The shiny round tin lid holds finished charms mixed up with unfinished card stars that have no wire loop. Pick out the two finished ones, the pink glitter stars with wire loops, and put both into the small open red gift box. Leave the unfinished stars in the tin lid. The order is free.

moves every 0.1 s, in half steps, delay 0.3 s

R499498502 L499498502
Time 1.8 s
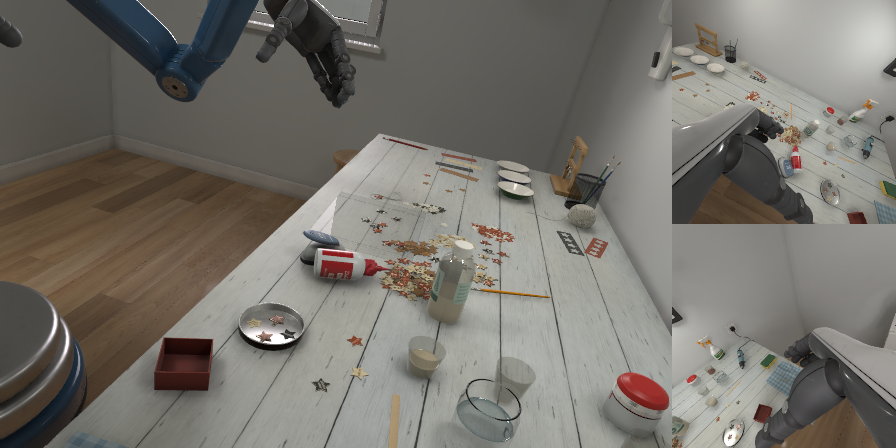C526 R421524364574566516515506401136t521485675i530648677m506649678r482650673l460647646e296519310 L494534471503564423408472473137t521515675i530352677m506351678r482350673l460353646e410563577

hold
Li501500500m501500500r500515502l500503502
Li503500500m502500500r501559491l502531509
Lm503500500r502584458l509576494
Li503499500r503572424l511587455
Lr501534433l506556432
Lr501507464l502517451
Lr501500491l501499481
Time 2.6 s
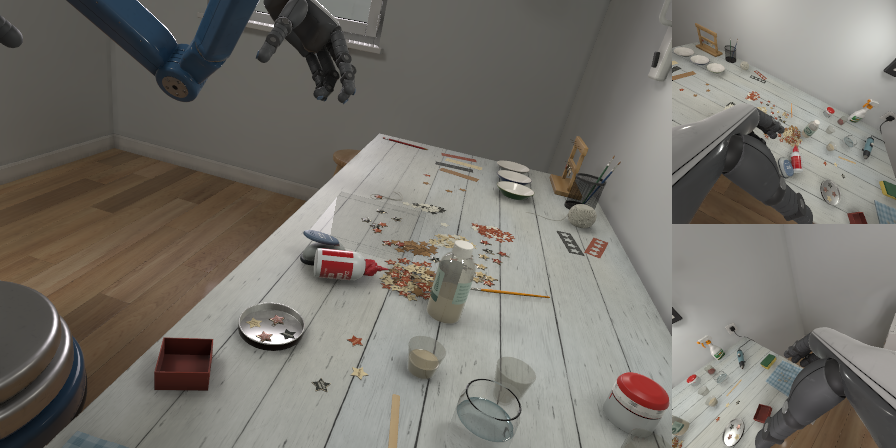C526 R421524364574566516515507401136t521485675i530648677m506649678r482650673l460647646e296519310 L494535472503564423408472473137t521515675i532352677m508351678r483410662l463389655e410563577

Li500501500r501499497l501498494
L497498497501502498500t500496501i500504501m500504500l501498494
L499496490504506493500t500493502i500506501m500507500l500499496
L500496475508510483500t500490501i500506499m500510500
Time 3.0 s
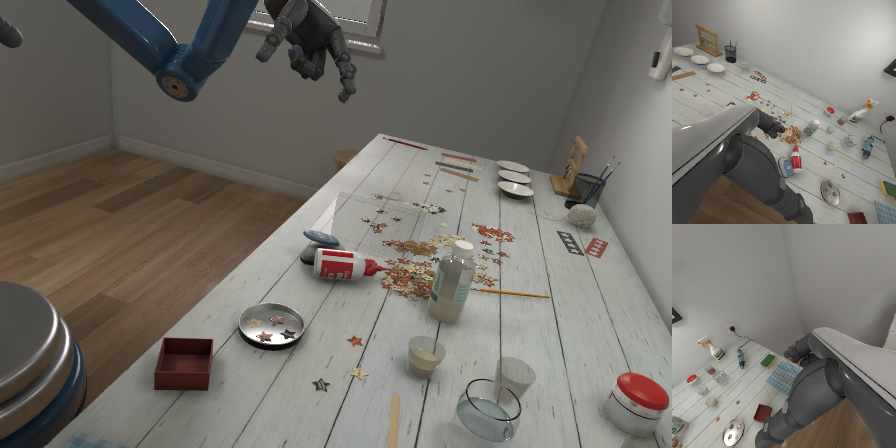C526 R421524364574566516515507401136t521485675i530648677m506649678r482650673l460647646e296519310 L494534472503564423408472473137t521516675i534352677m509351678r486443595l470446590e410563577

L497498459514514475500t500490500i500504498m500511500
L494500448517518471500t500489500m500511500
L495500443517518471500t500490500i500504499m500511500
L496504445516518469500t500490500i500507500m500511500
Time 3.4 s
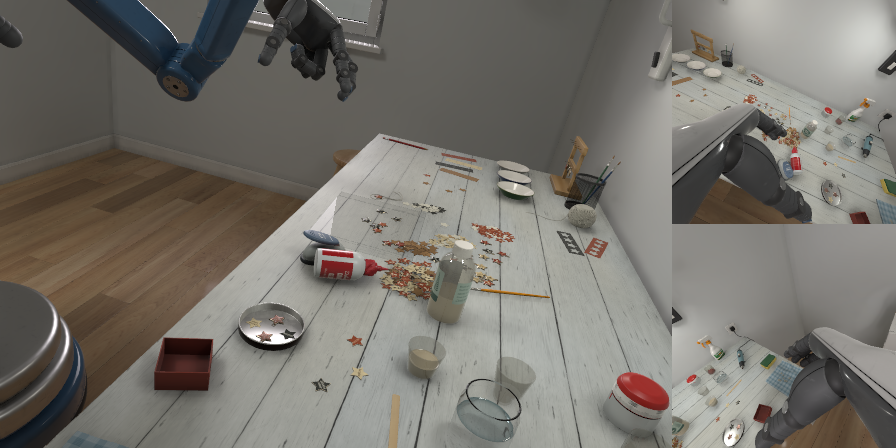C526 R421524364574566516515506401136t521485675i530648677m506649678r482650673l460647646e296519310 L494535468504567425405480477124t522507677i533363680m509360678r486443593l469445585e411562576

L494506446516518469500t500489500i500510500m500511500
L492510446516518469500t500489500i500511500m500511500
L491510444516516469500t500489500i500511500m500511500
L493512444516516469500t500490500i500511500m500511500
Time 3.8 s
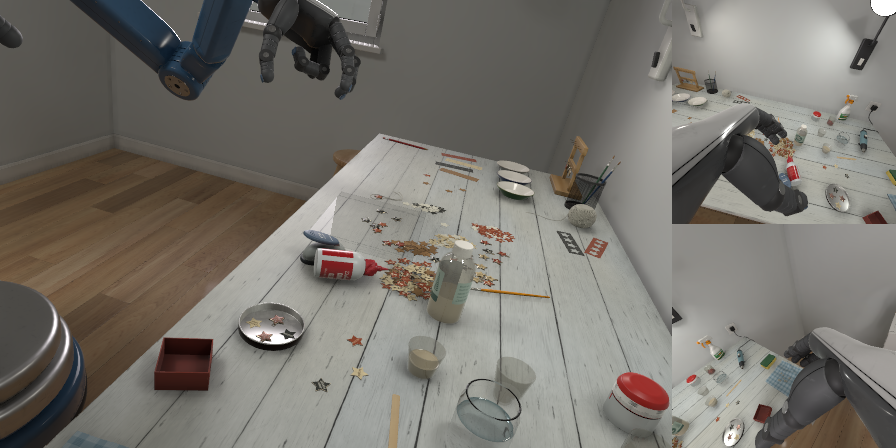C526 R421524364574566516515506401136t521485675i530648677m506649678r482650673l460647646e296519310 L494536457510575434401503489101t522494677i533370678m509374678r486443593l469445585e414561573

L491514444514518469500t500491500i500511500m500511500e505498486
L492518446514518469500t500491500i500511500m500511500e503498489
L492522446516518469500t500491500i500511500m500511500
L492524446516518469500t500491500i500511500m500511500
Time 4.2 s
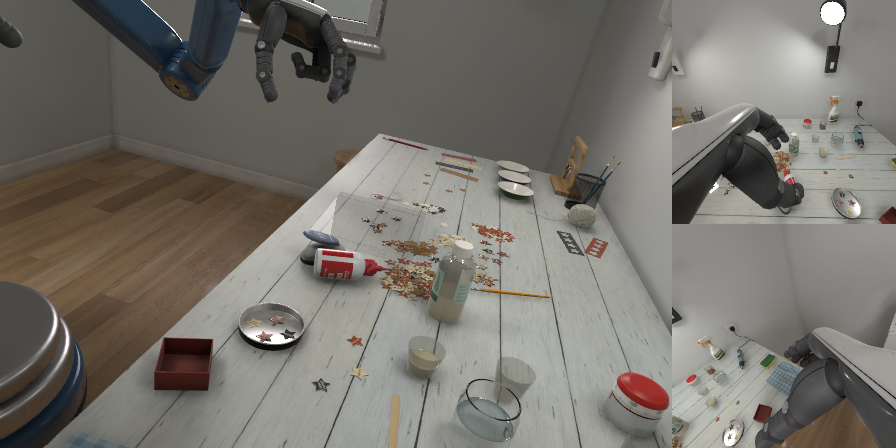C526 R421524364574566516515506401136t521485675i530648677m506649678r482650673l460647646e296519310 L493538447518579442403522501077t522482677i533382678m509386678r486443593l469445585e415560570

L492526448514518469500t500490500i500511500m500511500
L491528451514518469500t500490500i500511500m500511500
L491530451516518469500t500490500i500511500m500511500
L491532451516520469500t500489500i500511500m500511500
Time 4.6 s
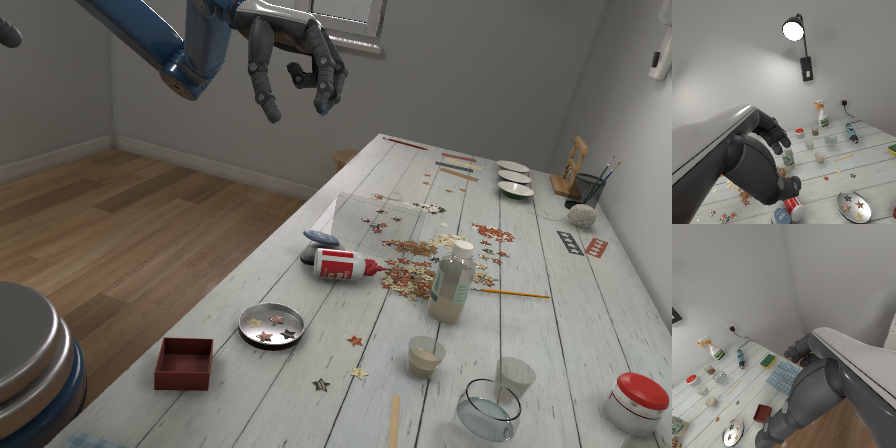C526 R421524364574566516515506401136t521485675i530648677m506649678r482650673l460647646e296519310 L493543436528581449411541517052t522472677i533396678m509400678r486443593l469445585e416560567

L493534452514520469500t500489500i500511500m500506500
L493540452515518471500t500489500m500505500e502502485
L495546450514516475500t500495500i500506500m500504500e501506479
L498552447513512486500t500495500i500504500e505504464
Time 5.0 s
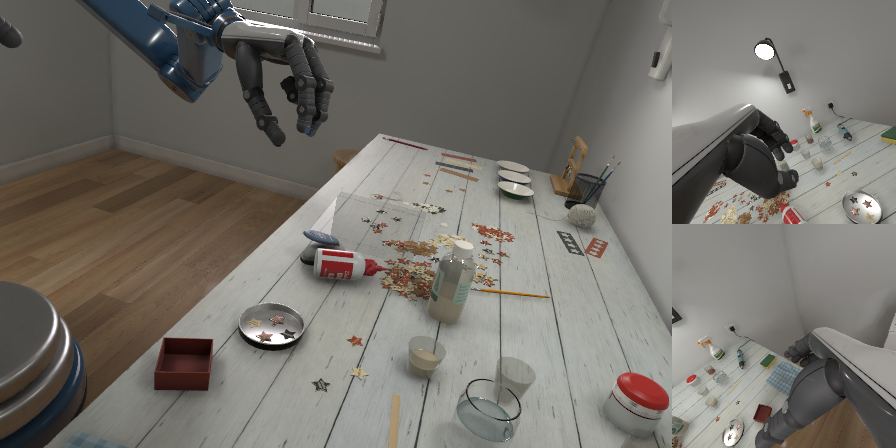C526 R421524364574566516515506401136t521485675i530648677m506649678r482650673l460647646e296519310 L492550424540580455427557536023t522457677i533412678m509416678r486443593l469445585e416560564

L502558446511506503500t500497499i500503499m500502499e509500450
L505554449515500517500t500489497i499505498m500505498r500500497l501499497e521482438
L509548456519500526500t500499500i500501500m500501500r500500501l501500500
L511544464524500529500t499500501m500499501r500500501
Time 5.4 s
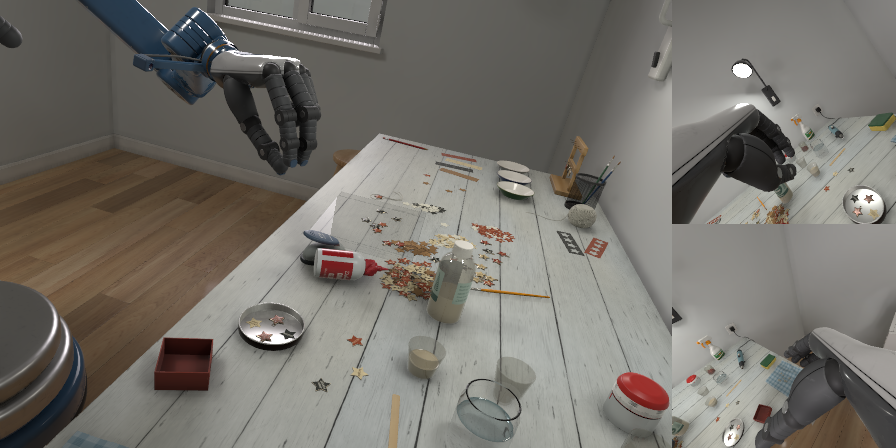C526 R421524364574566516515506401136t521485675i530648677m506649678r482650673l460647646e296519310 L492559414547579460439562550008t522449677i533420678m509420678r486443593l469445585e417561557

L512546468525500531500i501498501
L512548470525500531500t500501500
L515550471527500530500
L515552473527500530500
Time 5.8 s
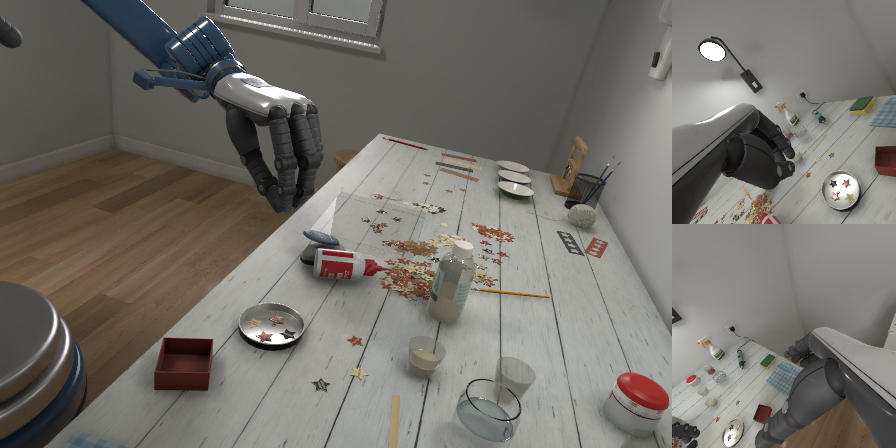C526 R421524364574566516515506401136t521485675i530648677m506649678r482650673l460647646e296519310 L493571405532590472430543557004t521446677i533421678m509421678r486443594l470445585e424553544

L516554475524498529500
L516546481521498523500
L511534489515500517500
L507518496509500510500
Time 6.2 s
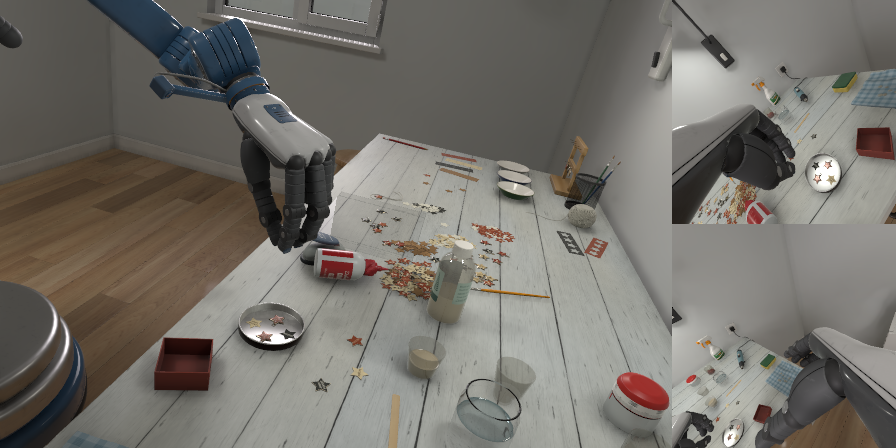C526 R421524364574566515515506401136t521485675i530648677m506649678r482650673l460647646e296519310 L495583400511599490424515563005t521446676i534421678m509420678r486443594l470445585e427545528

hold
hold
hold
hold
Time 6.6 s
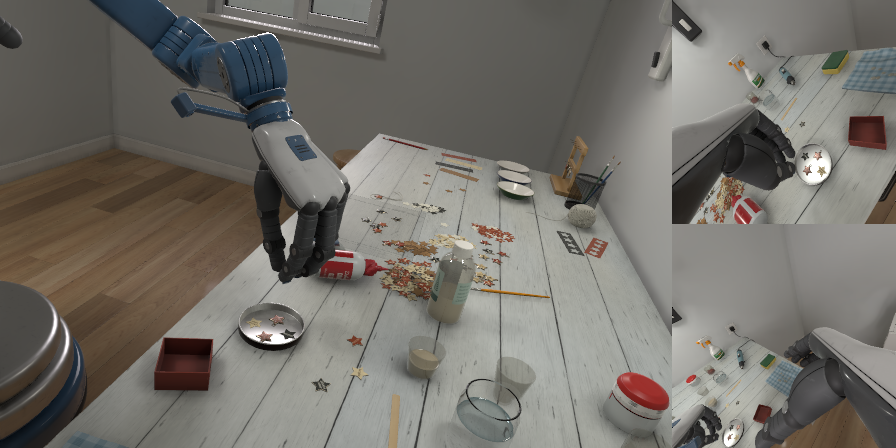C526 R421524364574566516515507401136t521485675i530648677m506649678r482650673l460647646e296519310 L497590398499600500423499564005t521446676i534421678m509420678r486443594l470445585e428541519

hold
hold
L497496505
L497494505
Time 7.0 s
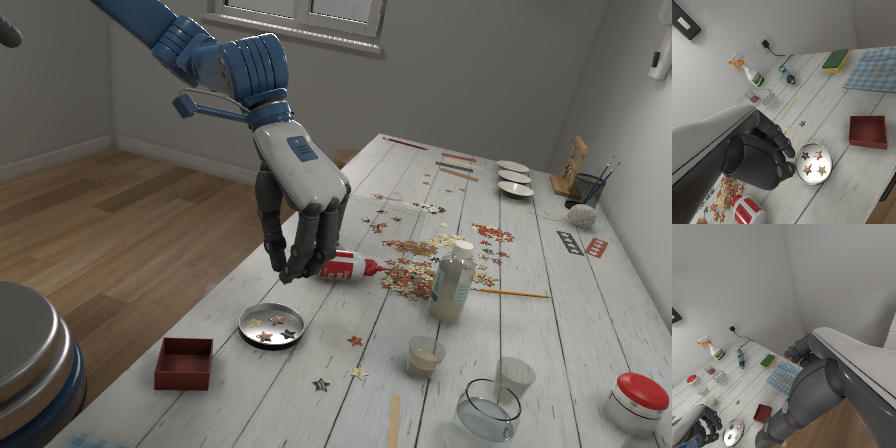C526 R421524364574566516515507401136t521485675i530648677m506649678r482650673l460647646e296519310 L497590398500600500423500563005t521446676i534421678m509420678r486443594l470445585e428541520

hold
hold
hold
L497520497
L494544493e491510482
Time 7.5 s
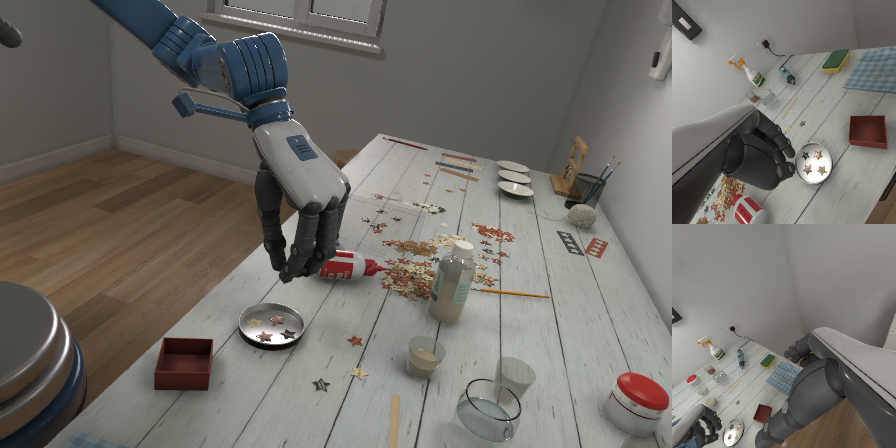C526 R421524364574566516515507401136t521485675i530648677m506649678r482650673l460647646e296519310 L497590398500600500423500563005t521446676i534421678m509420678r486443594l470445585e428541520

L494564491e488516478
L496564493
L497556497
L496542501
L497526503
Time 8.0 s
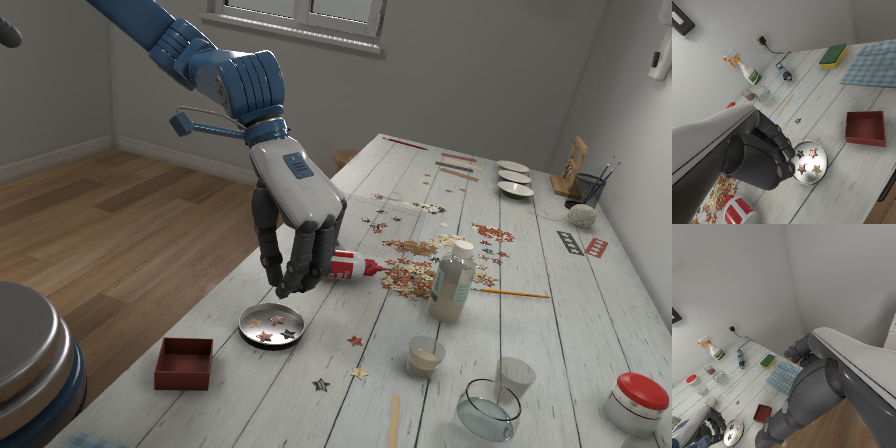C526 R421524364574566516515507401136t521485675i530648677m506649678r482650673l460647646e296519310 L496599396500600500423500563005t521446676i534421678m509420678r486443594l470445585e426544518

L497518503
L498512501
L498508501500500500500
L499504502
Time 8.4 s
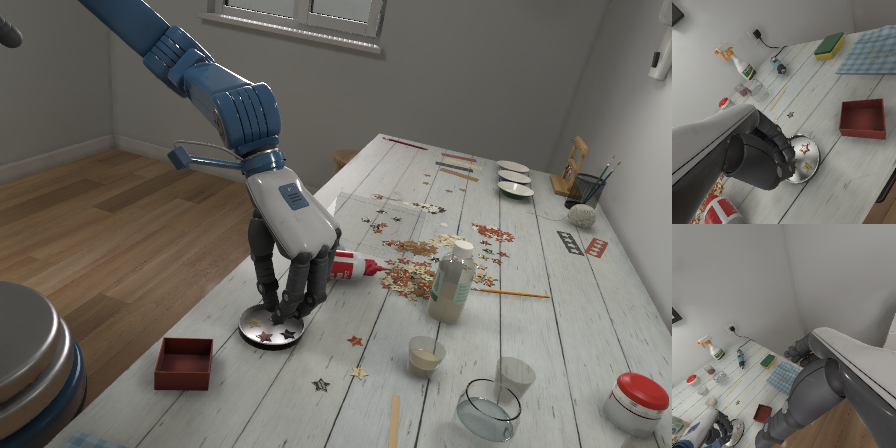C526 R421524364574566516515507401136t521485675i530648677m506649678r482650673l460647646e296519310 L496607396500600500423500563005t521446676i534421678m509420678r486443594l470445585e424547517

hold
hold
Lt500497500i500503500m500504500
Lt500496500i500505500m500505500
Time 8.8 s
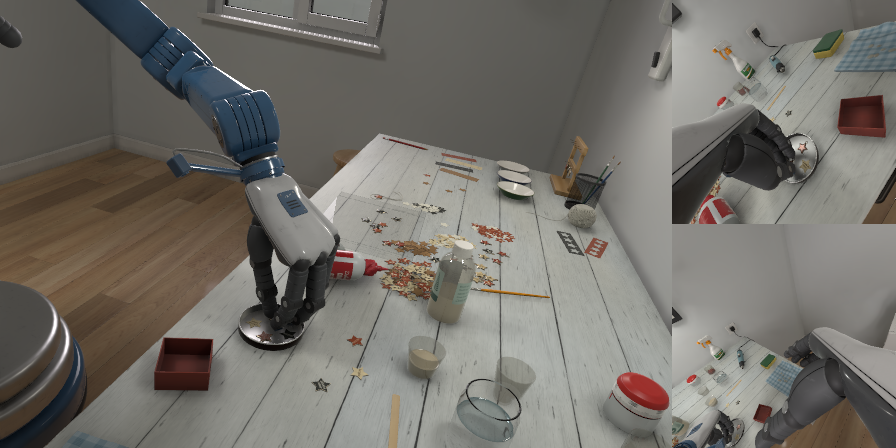C526 R421524364574566516515507401136t521485675i530648677m506649678r482650673l460647646e296519310 L496609395500600500423500563005t521446676i534421678m509420678r486443594l470445585e423547516

Li500505500m500506500
Lt500496500i500504500
Lt500497499i499501499m500502499r500500499l500500499
Lt500494498i499502499m500503498r500500496l500500497
Lt501491497i499503498m500504497l501500496
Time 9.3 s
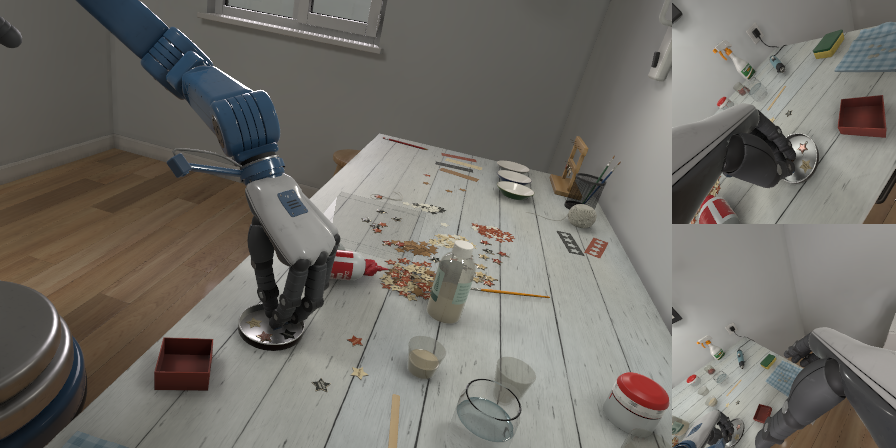C526 R421524364574566516515507401136t521485675i530648677m506649678r482650673l460647646e296519310 L496609395500600500423500563000t522443677i534425678m509425679r486443594l470445585e423547516

Lr500500496l501499496
Lr500500496l501499496
Lr500500496l501499496
L499498502r500499496
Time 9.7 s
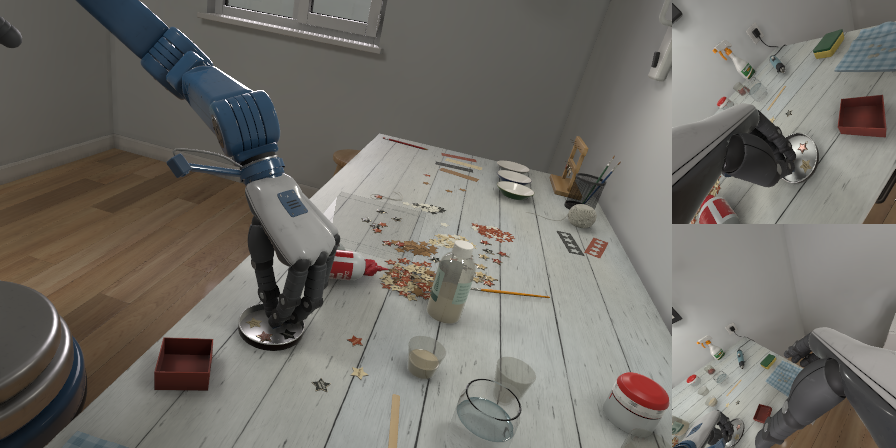C526 R421524364574566516515507401136t521485675i530648677m506649678r482650673l460647646e296519310 L496609396500600500423500563000t522442676i533427677m509425678r486443590l470444582e423547516

L499494502r500499496l500499497
L499486502
L497478503t500496498i500501500m500504498r500499496l500499497
L497470503l500499497
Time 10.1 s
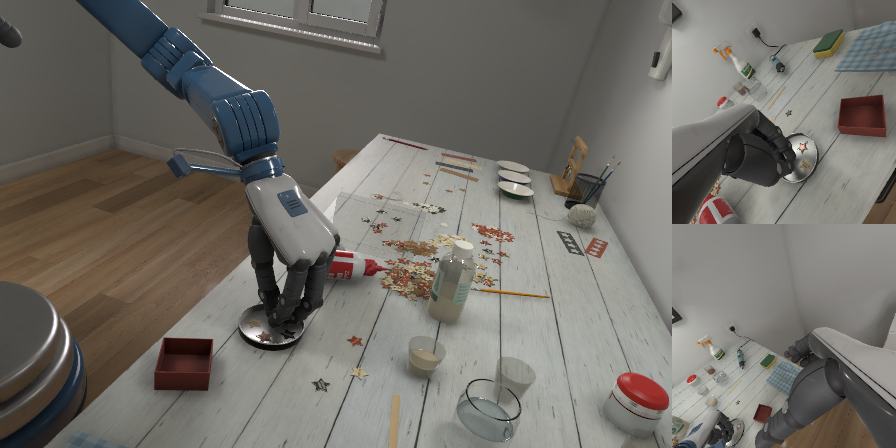C526 R421524364574566516515507401136t521485675i530648677m506649678r482650673l460647646e296519310 L496609396500600500423500563000t522441676i533427677m509424678r486443585l470443577e423547516

L499462502r499498498
L501454502r499498498l500499498
L501452502
L499458502
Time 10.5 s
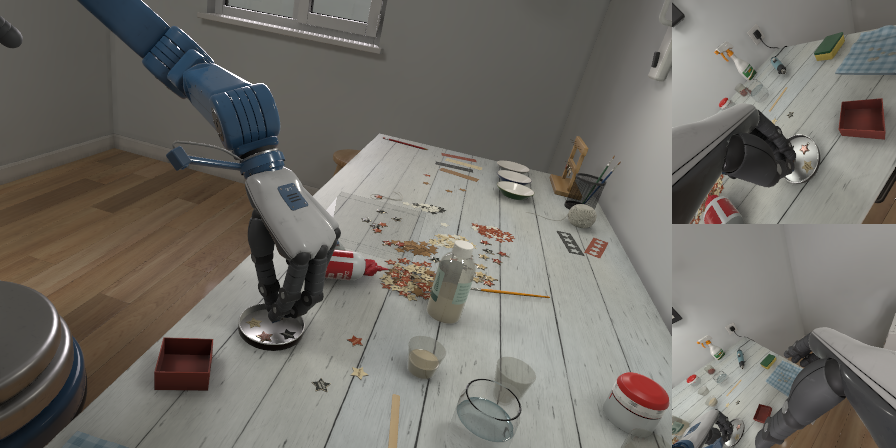C526 R421524364574566516515507401136t521485675i530648677m506649678r482650673l460647646e296519310 L496605396500600500423500563000t522442676i534427677m509425678r486442581l469442574e424546517

L499466502
L499480502
L499490502
hold
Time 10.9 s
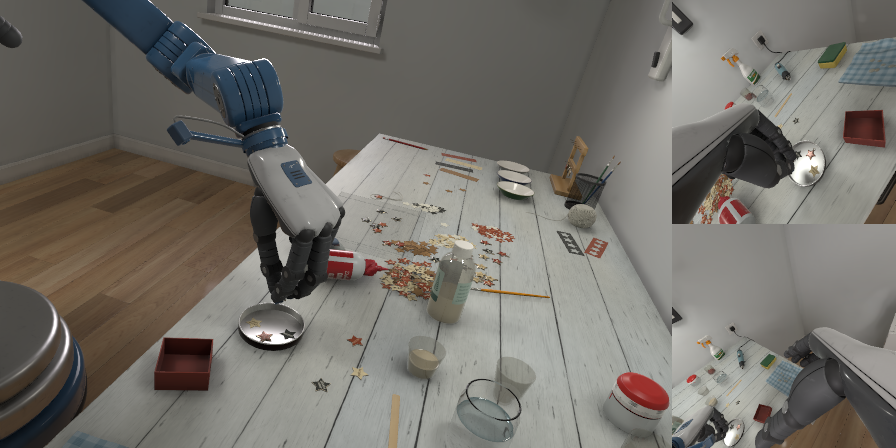C526 R421524364574566516515507401136t521485675i530648677m506649678r482650673l460647646e296519310 L496596396500600500423500563000t522442676i534427677m509425678r486440580l469441572e426543518

hold
L484494486e499492482
L466492466500502500500e495492468
L442490439t500494498m499504498r500499499e488494449
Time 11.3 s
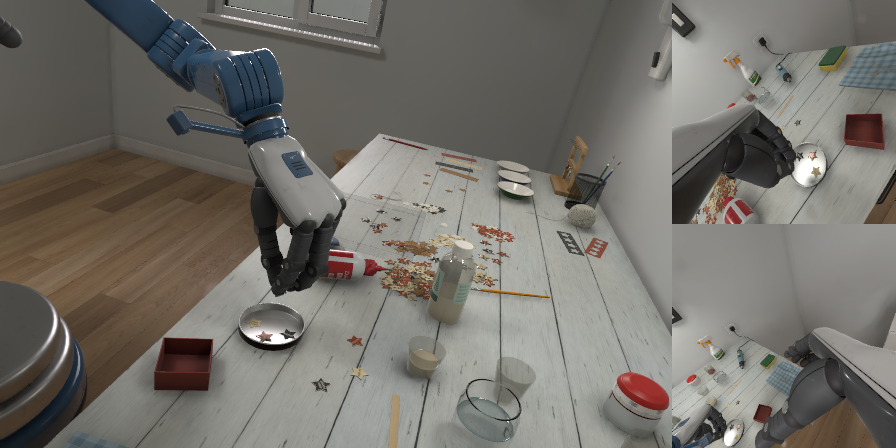C526 R421524364574566516515507401136t521485675i530648677m506649678r482650673l460647646e296519310 L496595396500600500423500563000t522442676i534427677m509425678r486440580l469441572e426543518

L428492424500504500500
L419492416i499501499
L419496416500504500500t501493498e481484431
L425502421i499502499m500505498e494460439
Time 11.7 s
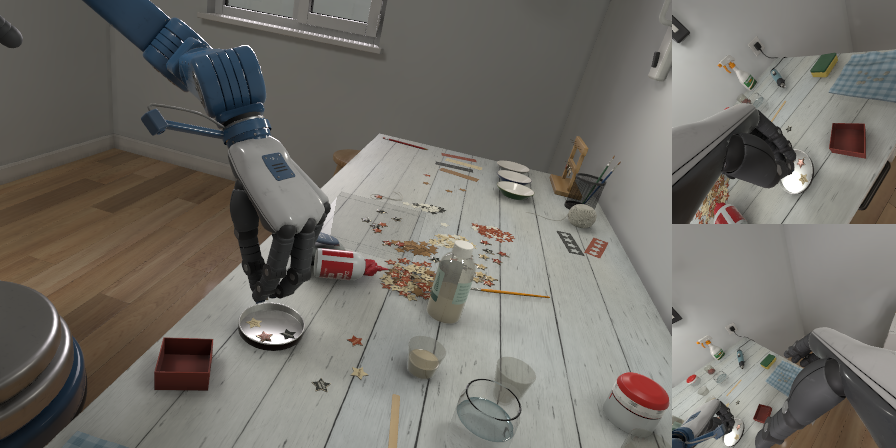C526 R421524364574566516515506401136t521485675i530648677m506649678r482650673l460647646e296519310 L488594387499600500423500564000t521442676i534427677m509425678r486440579l469441572e425542513

L436510432499504498500e505444449
L456530458t501493498e508450462
L479546483e506466478
L496546499e505476488
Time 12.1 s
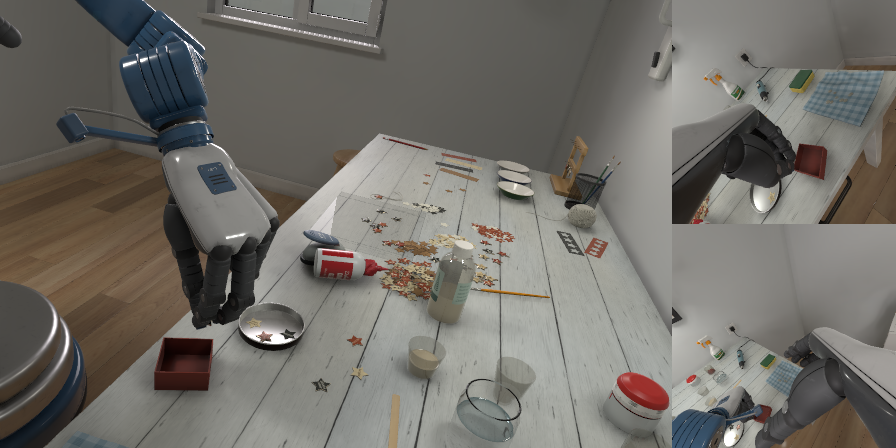C526 R421524364574566516515506401136t521485675i530648677m506649678r482650673l460647646e296519310 L471595368500600501425500566000t522442676i533427677m509425678r486439579l469441572e423536499

L499536502e504482491
L499522504e500492492
L499516504e495502491
hold
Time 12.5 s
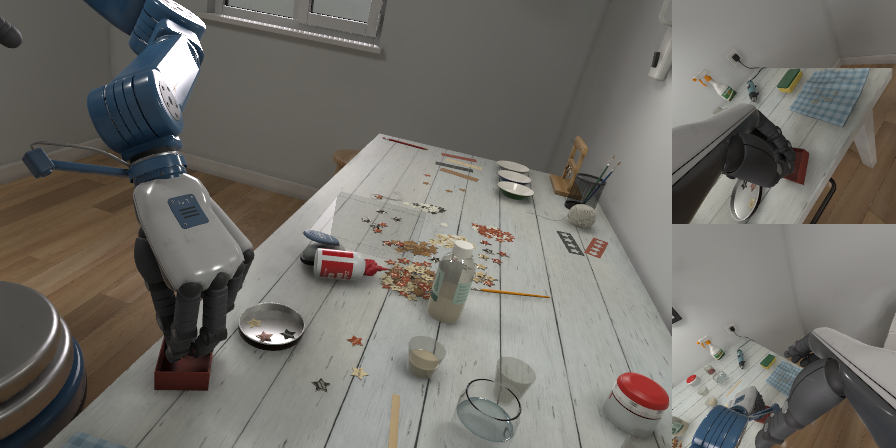C526 R421524364574566516515506401136t521485675i530648677m506649678r482650673l460647646e296519311 L468603365500600501426500567000t522442676i533427677m509425678r486439579l469441572e424531497

Lt501493498
hold
hold
hold
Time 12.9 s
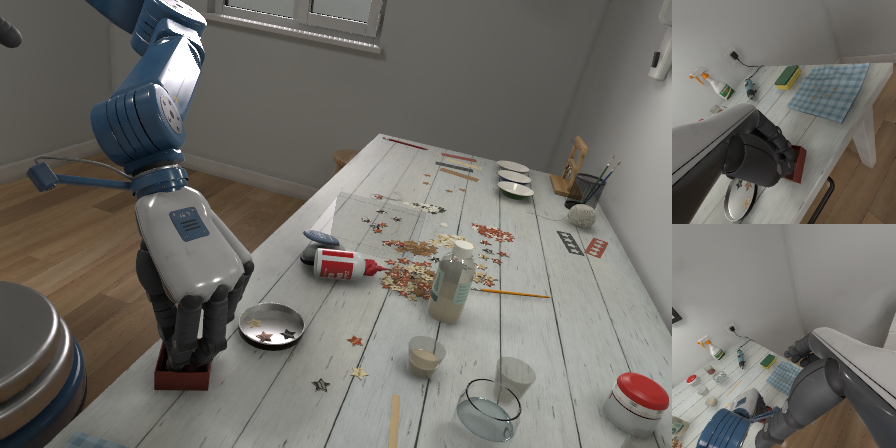C526 R421524364574566516515507401136t521485675i530648677m506649678r482650673l460647646e296519310 L469606366500600500426500567000t522440676i533426677m509427677r486439579l469441572e425530497

Lt500497499i500501500m500501499r500501502l501501502
Lt500502500i500497500m500497500r500503509l501503508
Lt500506501i500495501m500494501l501502507
Ll501502509
Lr500500503
L499496502m500499500r500500503l501501504
L499494502r500500503l500500502
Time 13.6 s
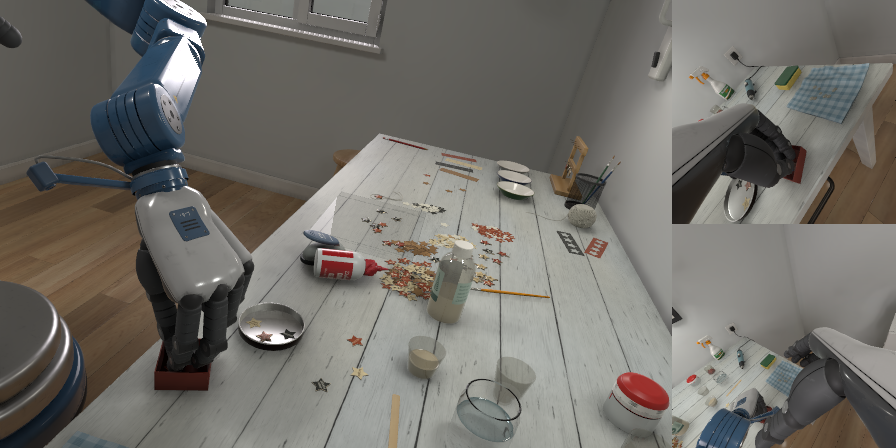C526 R421524364574566516515507401136t521485675i530648677m506649678r482650673l460647646e296519310 L469606366500600500426500567000t521444676i533423678m509423678r486442588l469444579e425530497

L499490502r500500503
L499484502r500500503
L499474502
L499446504500498500500
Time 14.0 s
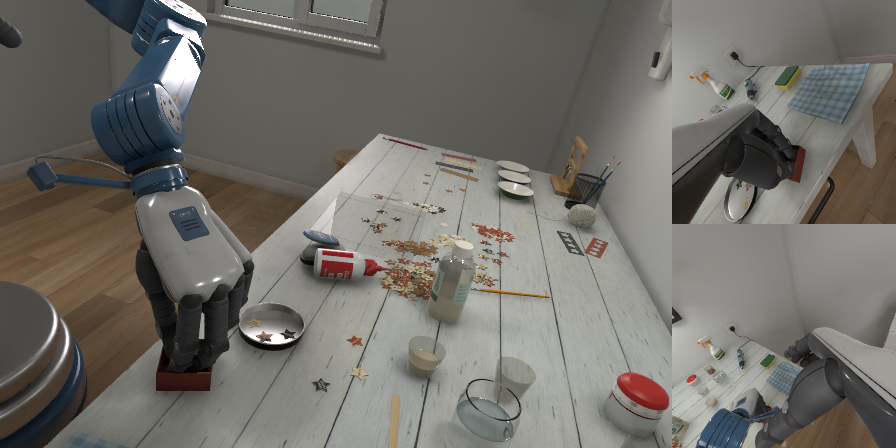C526 R421524364574566516515507401136t521485675i530648677m506649678r482650673l460647646e296519310 L469606366500600500426500567004t521446677i533421678m509421678r486442591l470445584e425530497

L504424507500494500500
L514432513500480500500e512454492
L523460523501468502500e510452485
L528482526502462501500e501468479
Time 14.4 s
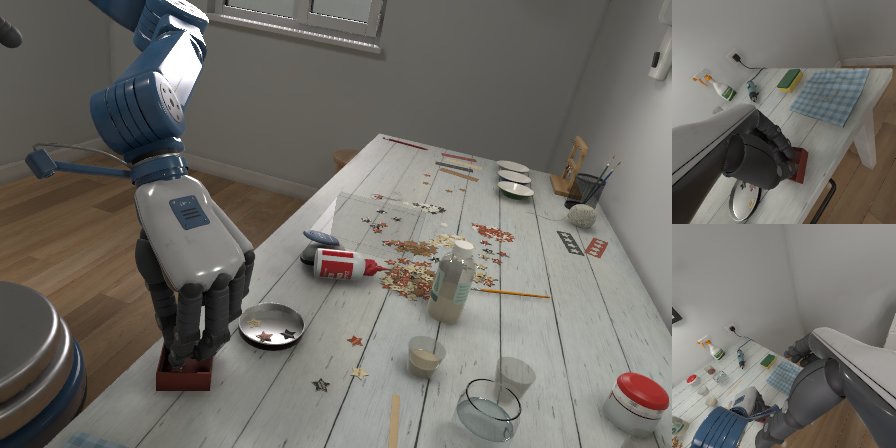C526 R421524364574566516515507401136t521485675i530648677m506649678r482650673l460647646e296519310 L469601366500600500425500566004t521446677i533421678m509421678r486443594l470444585e426528498

L528492528502462499500e494488479
L526496526502462499500e489498474
L526496528502462499500e487498475
L526496526502462499500e485496469
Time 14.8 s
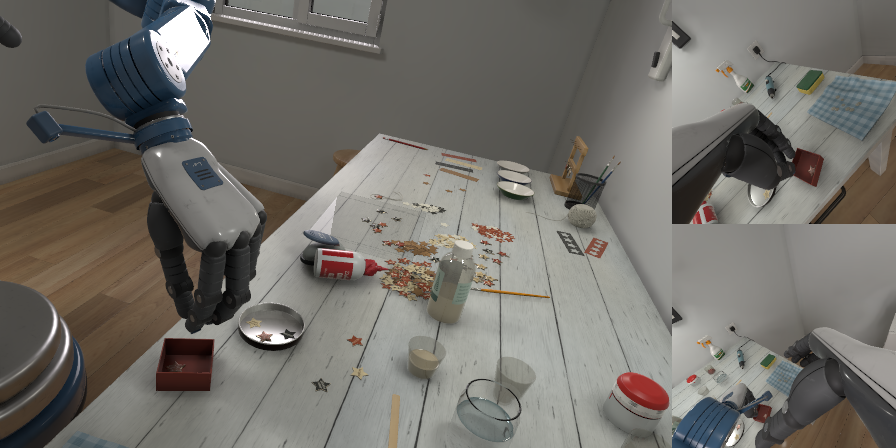C526 R421524364574566516515507401136t521485675i530648677m506649678r482650673l460647646e296519310 L473592370500600500413500548004t521446677i533421678m509421678r486443594l470444585e429520497

L528500528501460498500
L528500526501460498500
L526500528502462499500
L526500526502462499500
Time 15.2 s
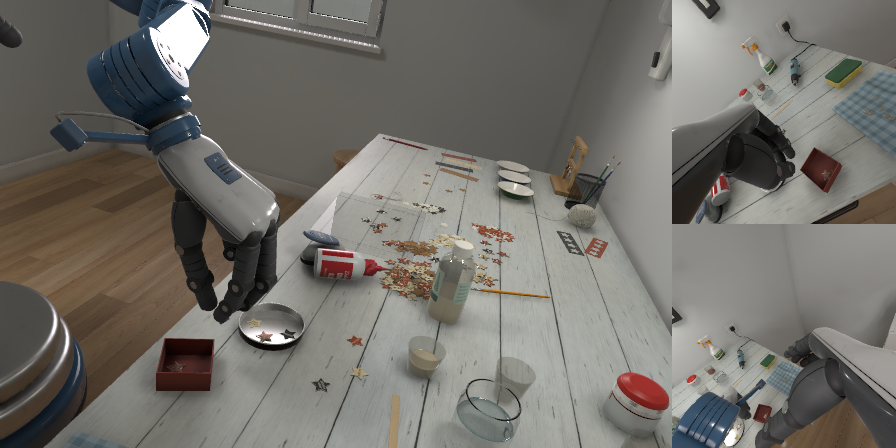C526 R421524364574566516515507401136t521485675i530648677m506649678r482650673l460647646e296519310 L479592375499600500403500524004t521446677i533421678m509421678r486443594l470444585e427519494

L526500526502462499500
L526500526501460498500
L526500528501460498500
L526500528502462499500
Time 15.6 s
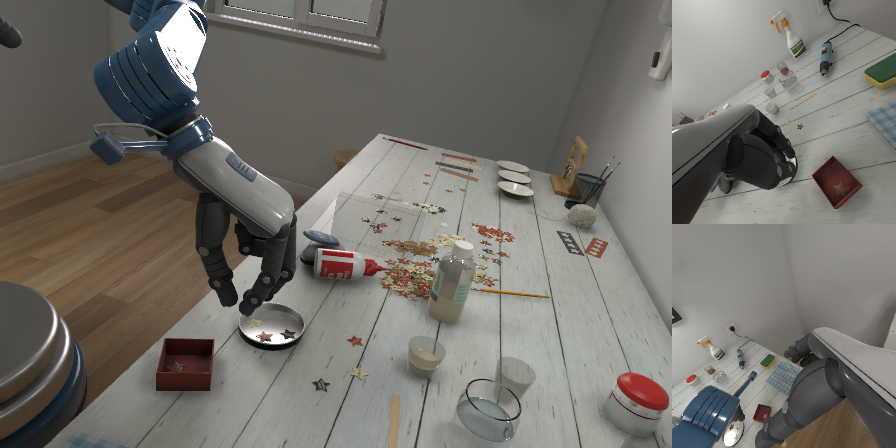C526 R421524364574566516515506401136t521485675i530648677m506649678r482650673l460647646e296519310 L485592379499600500400499496004t521446677i533421678m509421678r486443594l470444585e424519489

L526500526502464499500
L520500521501470498500
L512500515501480498500
L505500509501490498500
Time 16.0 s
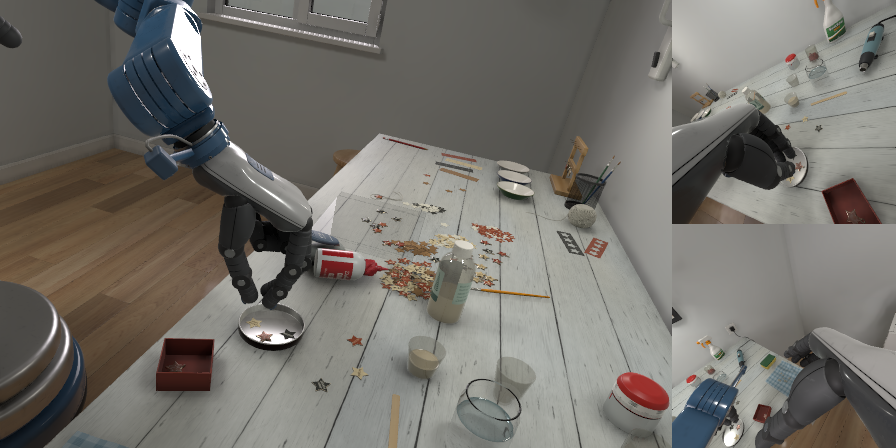C526 R421524364574566516515506401136t521485675i530648677m506649678r482650673l460647646e296519311 L491593384499600500405499470004t521446677i533421678m509421678r486443594l470444585e420518481

L499498504
hold
L497496505500500500500
hold
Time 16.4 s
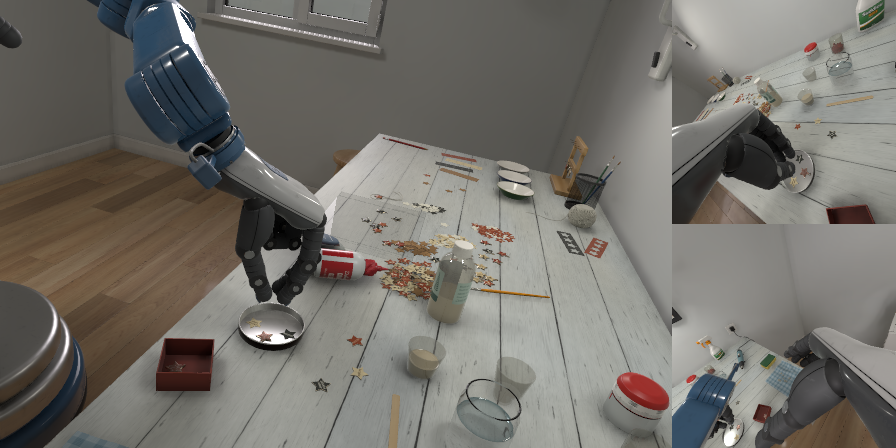C526 R421524364574566516515507401136t521485675i530648677m506649678r482650673l460647646e296519311 L494593386500600500409500458004t521446677i533421678m509421678r486443594l470444585e418518478

L497508503
L497526503
L494544502
L494550502
L494546502
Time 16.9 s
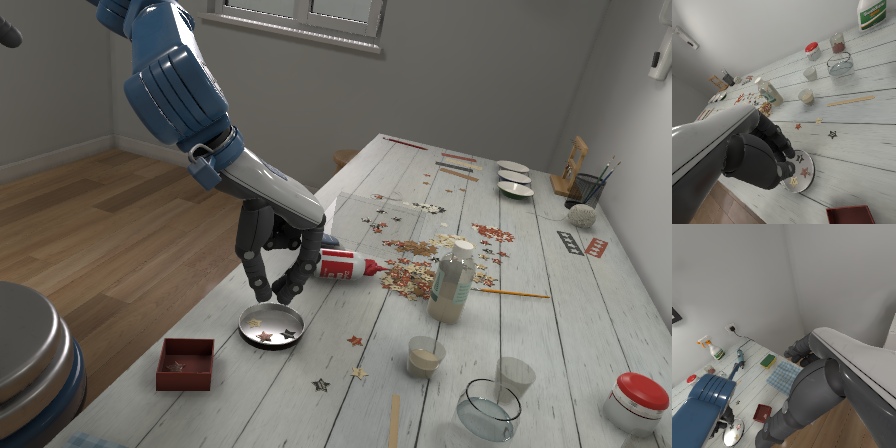C526 R421524364574566516515507401136t521485675i530648677m506649678r482650673l460647646e296519310 L493595387500600500409500458004t521446677i533421678m509421678r486443594l470444585e417519477

L497536505
L497524505
L497516505
L495512505
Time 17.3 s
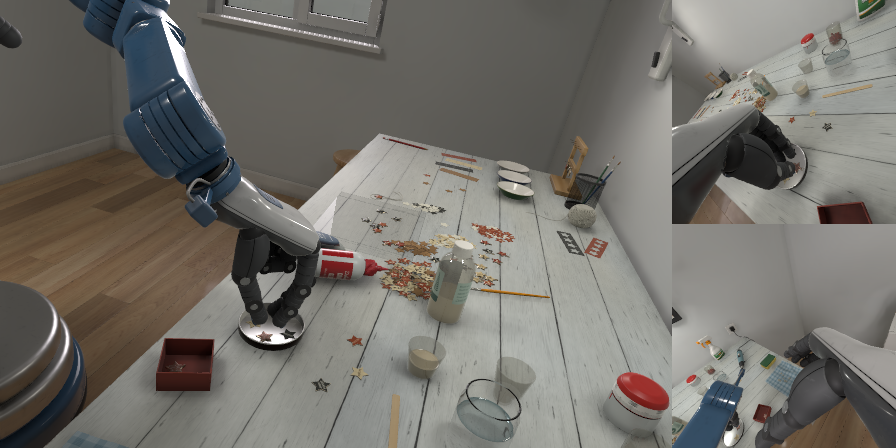C526 R421524364574566516515507401136t521485675i530648677m506649678r482650673l460647646e296519311 L493605386499600501409500458004t521446677i533421678m509421678r486443594l470444585e413523473

L497508503
L497504505
L497500505
hold
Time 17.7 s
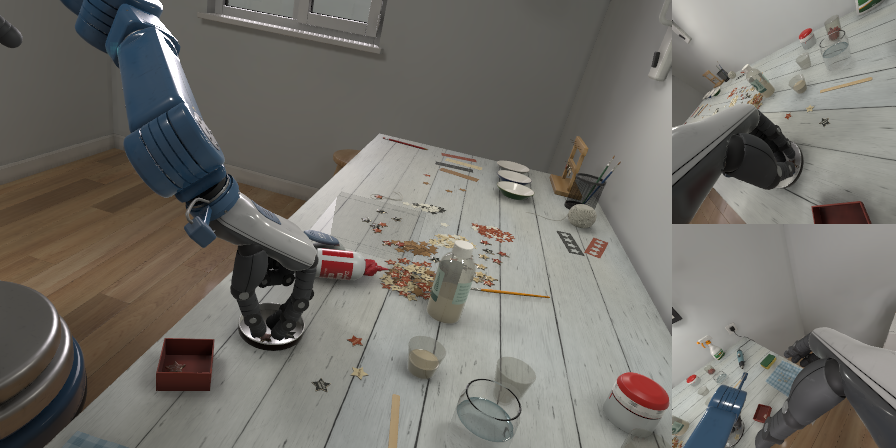C526 R421524364574566516515507401136t521485675i530648677m506649678r482650673l460647646e296519311 L493609386499600500409500458004t521446677i533421678m509421678r486443594l470444585e411524472

Lt500501500i501499500
hold
hold
Li500499500
